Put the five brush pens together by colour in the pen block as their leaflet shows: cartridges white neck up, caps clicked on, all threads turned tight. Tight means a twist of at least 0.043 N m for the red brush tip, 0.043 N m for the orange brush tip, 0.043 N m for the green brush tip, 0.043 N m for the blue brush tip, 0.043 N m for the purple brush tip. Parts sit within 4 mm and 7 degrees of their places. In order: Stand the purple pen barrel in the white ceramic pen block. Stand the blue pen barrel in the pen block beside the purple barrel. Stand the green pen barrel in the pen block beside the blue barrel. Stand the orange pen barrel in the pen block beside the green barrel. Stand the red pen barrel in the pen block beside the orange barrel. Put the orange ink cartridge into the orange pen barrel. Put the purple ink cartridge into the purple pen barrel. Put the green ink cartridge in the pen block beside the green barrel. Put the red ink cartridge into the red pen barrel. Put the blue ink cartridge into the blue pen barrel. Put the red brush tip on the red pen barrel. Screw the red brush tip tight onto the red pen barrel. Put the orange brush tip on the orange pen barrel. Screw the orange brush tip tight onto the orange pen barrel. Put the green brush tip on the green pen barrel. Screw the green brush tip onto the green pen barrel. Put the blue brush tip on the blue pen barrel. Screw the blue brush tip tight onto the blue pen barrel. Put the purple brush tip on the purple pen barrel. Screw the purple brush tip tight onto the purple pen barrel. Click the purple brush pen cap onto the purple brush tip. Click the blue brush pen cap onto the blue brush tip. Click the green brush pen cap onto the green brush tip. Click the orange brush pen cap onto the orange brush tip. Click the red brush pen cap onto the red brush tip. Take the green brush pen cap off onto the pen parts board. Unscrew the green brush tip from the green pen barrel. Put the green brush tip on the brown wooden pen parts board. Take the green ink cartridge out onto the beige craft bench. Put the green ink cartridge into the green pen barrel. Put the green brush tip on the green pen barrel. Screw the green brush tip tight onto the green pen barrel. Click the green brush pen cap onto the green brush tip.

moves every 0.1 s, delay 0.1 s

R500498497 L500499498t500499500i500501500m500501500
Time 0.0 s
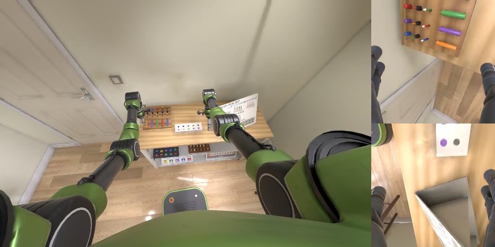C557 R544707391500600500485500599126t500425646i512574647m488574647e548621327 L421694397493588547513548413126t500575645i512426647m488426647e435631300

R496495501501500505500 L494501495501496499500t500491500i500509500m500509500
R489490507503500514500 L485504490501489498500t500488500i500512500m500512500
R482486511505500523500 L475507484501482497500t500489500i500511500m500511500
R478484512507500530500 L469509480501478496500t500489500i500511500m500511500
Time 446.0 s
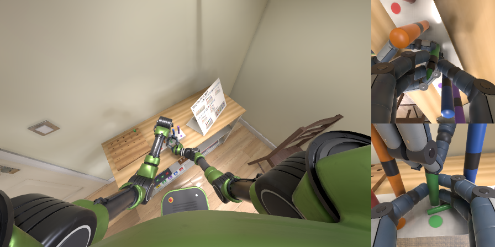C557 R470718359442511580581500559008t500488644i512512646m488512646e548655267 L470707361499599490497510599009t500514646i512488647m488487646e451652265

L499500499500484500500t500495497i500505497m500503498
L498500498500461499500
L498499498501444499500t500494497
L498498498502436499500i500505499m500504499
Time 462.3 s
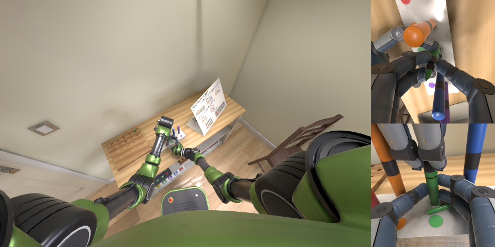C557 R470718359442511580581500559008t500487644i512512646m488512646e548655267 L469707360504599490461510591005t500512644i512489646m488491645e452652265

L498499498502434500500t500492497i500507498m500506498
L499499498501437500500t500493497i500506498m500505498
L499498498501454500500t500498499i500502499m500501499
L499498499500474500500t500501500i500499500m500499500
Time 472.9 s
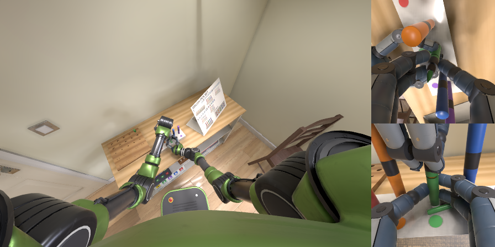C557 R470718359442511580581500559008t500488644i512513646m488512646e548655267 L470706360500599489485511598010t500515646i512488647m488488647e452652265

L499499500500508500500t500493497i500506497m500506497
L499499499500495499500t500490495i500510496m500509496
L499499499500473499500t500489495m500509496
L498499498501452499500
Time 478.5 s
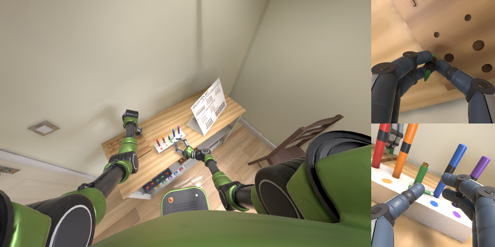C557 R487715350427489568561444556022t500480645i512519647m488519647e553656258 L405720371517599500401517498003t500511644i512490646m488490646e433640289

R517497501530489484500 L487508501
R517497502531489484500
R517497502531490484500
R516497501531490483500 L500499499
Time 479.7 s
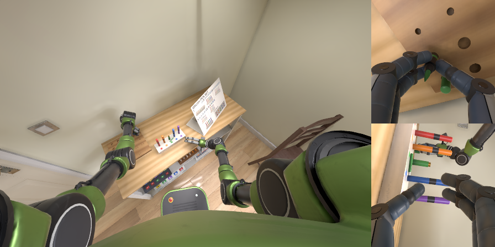C557 R504712351402494518501404473022t500480645i512519647m488519647e555656261 L400723371516599500401516498003t500511644i512490646m488490646e430637292

R511497500511497495500
hold
R501499499501500499500
hold
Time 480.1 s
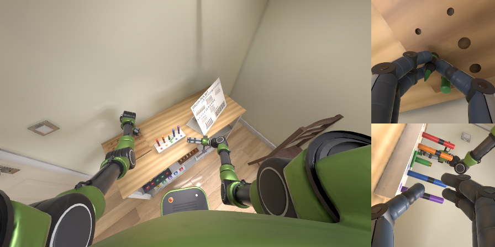C557 R509712352401500512495410457022t500480645i512519647m488519647e555656261 L400723371516599500401516498003t500511644i512490646m488490646e430637292

hold
L500501499
L500503500499500501500
L500504500
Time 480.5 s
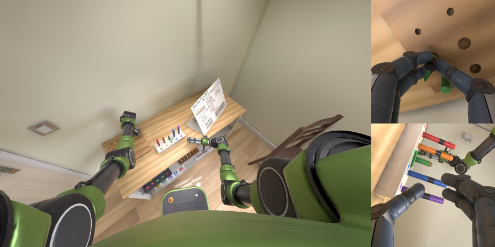C557 R509712352401501512494410457022t500480645i512519647m488519647e555656261 L400723371516599500401516498003t500511644i512490646m488490646e430637292

L501504500
L501503499
L501502499
L500502499
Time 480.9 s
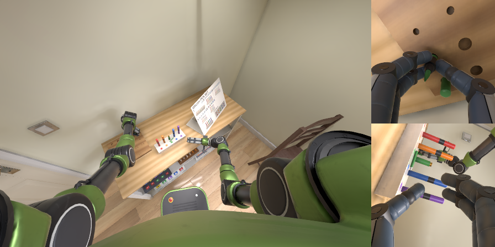C557 R509712352401501512494410457022t500480645i512519647m488519647e555656261 L400725372515599499401515498003t500511644i512490646m488490646e430636294

L500502499
L500502499
L500501499
hold
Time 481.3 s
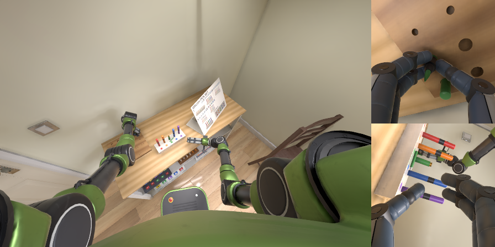C557 R509712352401500512494410457022t500480645i512519647m488519647e555656261 L400726372515599499401515498003t500511644i512490646m488490646e430635295

hold
hold
Lt500495499i500504499m500506498
Lt500501500i500501500m500501500
Lt500501500i500498500m500498500
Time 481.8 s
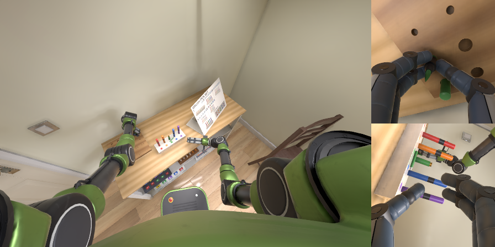C557 R509712352401500512494410457022t500480645i512519647m488519647e555656261 L400726372515599499401515498004t500511645i512490646m488490647e430635295

Lt500502500i500497500m500497500
Lt500503500i500496500m500496500
Lt500507500i500493500m500493500
Lt500509500i500493500m500493499
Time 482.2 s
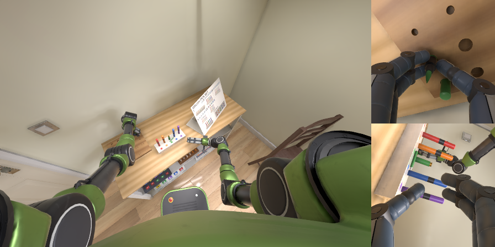C557 R509712352401500512494410457022t500480645i512519647m488519647e555656261 L400726372515599499401515498010t500513645i512486646m488486647e430635295

Lt500509501i500496501m500496500
Lt500507501m500498500
Lt500506501
L500498498
L500494498t500504501
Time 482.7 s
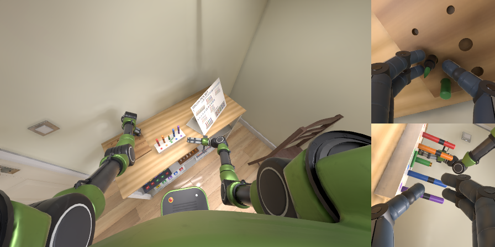C557 R509712352401500512494410457022t500480645i512519647m488519647e555656261 L400726372515599499401515498022t500521645i512481647m488481646e430635295

L500488498t500503501
L500482499t500498501
L501476499t500496500
L501471499
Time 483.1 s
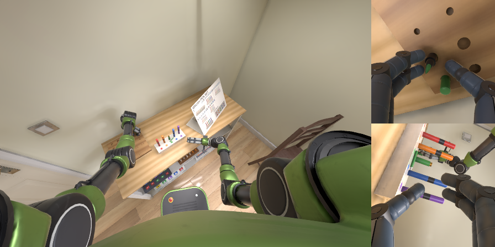C557 R509712352401501512494410457022t500480645i512519647m488519647e555656261 L400724371515599499401515498026t500525646i512481647m488481646e430637293

L501469499
L500469499
L500473499t500499500
L500480499
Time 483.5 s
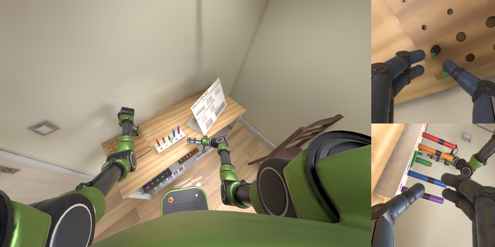C557 R509712352401500512494410457022t500480645i512519647m488519647e555656261 L400712372515599500401515498023t500521646i512481647m488481646e431639290

L500486499
hold
hold
hold
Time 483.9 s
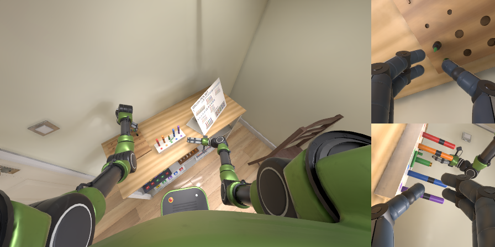C557 R509712352401500512494410457022t500480645i512519647m488519647e555656261 L400706372515599499401515498022t500520646i512481647m488481646e431640289

Li500499500
Lt500508503i500492502m500492503
Lt500526505i500474504m500474505
Lt500542503i500462503m500462503
Lt500541498i500455497m500455497
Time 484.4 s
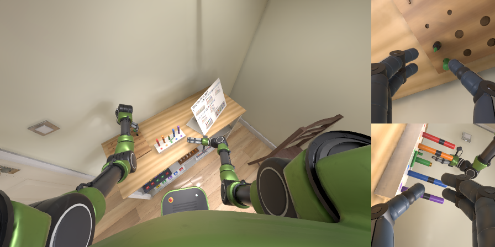C557 R509712352401500512494410457022t500480645i512519647m488519647e555656261 L400706372515599499401515498054t500536650i512466651m488465651e431640289

Lt500531495i500468495m500468495
hold
Li500493498
Lt500502499
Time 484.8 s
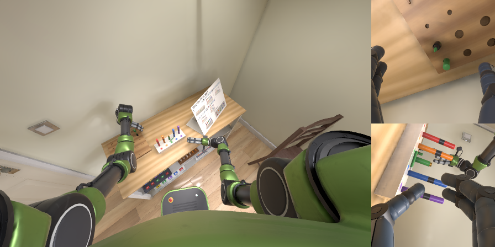C557 R509712352401500512494410457022t500480645i512519647m488519647e555656261 L400706372515599499401515498126t500574646i512428647m488428647e431640289

L501497499t500496500i500504500m500503500
L501490499t500488500i500512500m500511500
L502480499i500511500m500511500
L506473499t500490499i500510499m500510499
L513471497500502500500t500491499i500511499m500510499
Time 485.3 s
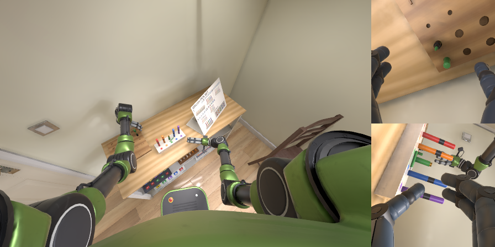C557 R509712352401500512494410457022t500480645i512519647m488519647e555656261 L400705372515599499401515498115t500567647i512435647m488435647e431640288

L521475496501504500500t500490500i500511500m500511500
L527480495501506501500t500489500i500512500m500512500
L530485495502507501500t500489499i500513496m500512497
L532487495502508501500t500489496i500512492m500512493
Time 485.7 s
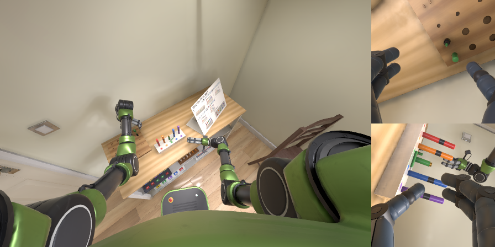C557 R509712352401500512494410457022t500480645i512519647m488519647e555656261 L407694371515599500401515502086t500553646i512450647m488449647e434642286

L533490494502510501500t500488490i500513485m500513486
L534491494503511501500t500487485i500512488m500512487
L534493494503512501500t500488488i500511492m500511491
L534494494503512502500t500489493i500510498m500510497
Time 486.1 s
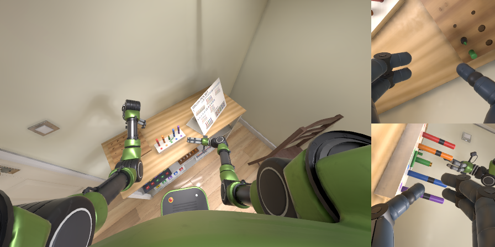C557 R509712352401500512494410457022t500480645i512519647m488519647e555656261 L419690369513599501402513515053t500537636i512468633m488467634e439646281

L534495494503512502500t500490497i500512499m500510499
L535496494503512502500t500489499i500505500m500510500
L534496494503513501500t500495500i500505500m500505500
L534497494503513501500t500495500i500504500m500504500
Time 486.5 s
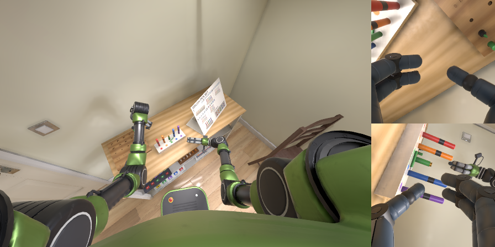C557 R509712352401500512494410457022t500480645i512519647m488519647e555656261 L431688367511599503405509530027t500524629i512479631m488479631e444648275

L534498494504513501500t500499500i500502500m500501500
L535498494504512502500t500497499i500502499m500503499
L535499494503512502500t500499500i500501500m500501500
L535500494503511501500t500497499i500502499m500502499
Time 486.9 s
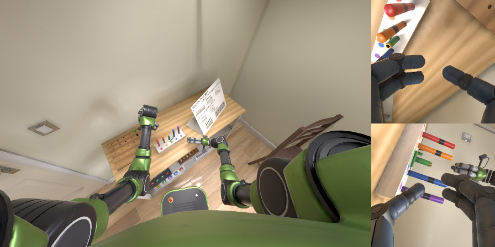C557 R509712352401500512494410457022t500480645i512519647m488519647e555656261 L443688366509599506411505545020t500520629i512482630m488482631e447650270

L534500495503511501500t500499500i500501500
L534501494503510501500m500500501
L534503494502509501500t500500501m500499501
L534505494502507501500
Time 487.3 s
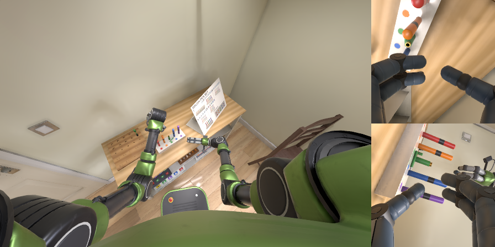C557 R509712352401500512494410457022t500480645i512519647m488519647e555656261 L455688364508599508417502556017t500518629i512484630m488484630e450652266

L533506495501505500500
L532507494501503500500
L530507495
L526506495
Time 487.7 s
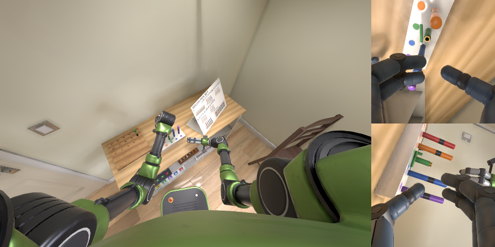C557 R509712352401500512494410457022t500480645i512519647m488519647e555656261 L468690362508599509422500563018t500518630i512483630m488483631e453652265

L517504496
hold
hold
hold
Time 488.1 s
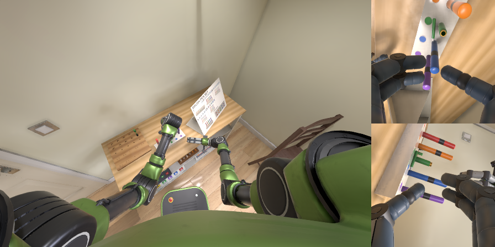C557 R509712352401500512494410457022t500480645i512519647m488519647e554656261 L475692361507599510423500563018t500518630i512483630m488483631e455652265

hold
hold
L500503499
L500507499
L500514499
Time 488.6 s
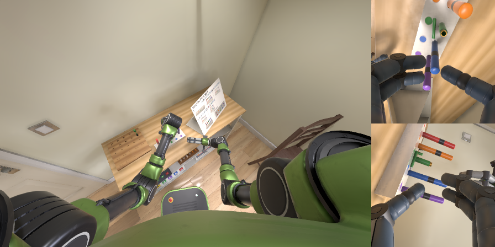C557 R509712352401500512494410457022t500480645i512519647m488519647e554656261 L476693361508599510423500563018t500518630i512483630m488483631e455652265

L499518499
L499522499
L499524499
L500525499
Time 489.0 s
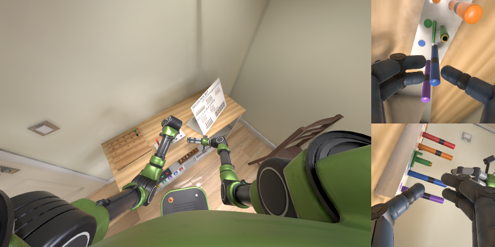C557 R509712352401500512494410457022t500480645i512519647m488519647e554656261 L476700361508599510423500563018t500518630i512483630m488483631e454652264

L500525499
L500521499
L499518499
L499513499
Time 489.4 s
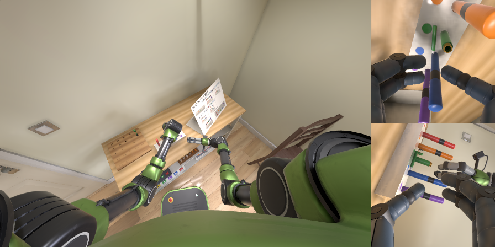C557 R509712352401500512494410457022t500480645i512519647m488519647e554656261 L476709361508599509423500563018t500518630i512483630m488483631e454652264

L499510499
hold
hold
hold
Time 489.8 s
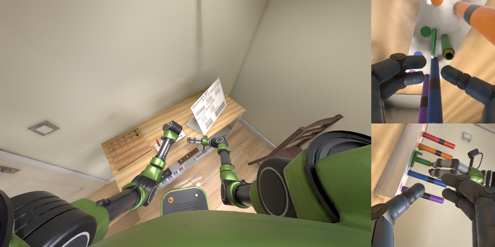C557 R509712352401500512494410457022t500480645i512519647m488519647e555656261 L476712361508599510423500563018t500518630i512483630m488483631e454652264

L500506499498499499500
L501513499497499499500
L500519500497499499500
L500522500498499499500
L500521499
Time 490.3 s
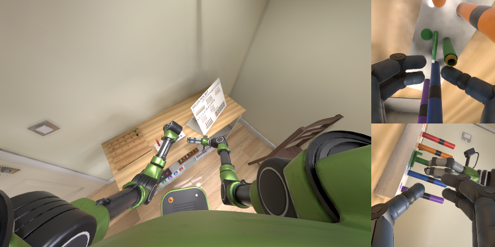C557 R509712352401500512494410457022t500480645i512519647m488519647e554656261 L476716361508599507422502563018t500518630i512483630m488483631e455651266

L500519498
L500514498
L500510499
L500505499
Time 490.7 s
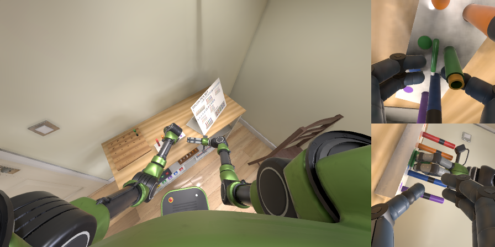C557 R509712352401500512494410457022t500480645i512519647m488519647e555656261 L476724361509599506422504562018t500518630i512483630m488483631e455651267

hold
hold
Lt500496500i500504500m500505499
Lt500495500
Li500505500m500505500
